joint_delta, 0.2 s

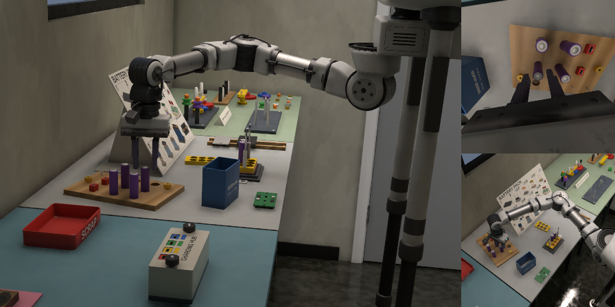R joints 23 99 -94 87 -81 86 -33, 772 206 82, 0 1 -100, 99 12 0, 34. Torso joints 590. Base. Camera 381 1662 548, 12 -95 -28, -99 -14 4

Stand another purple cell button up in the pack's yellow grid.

R500495495501495495501500 B500500500
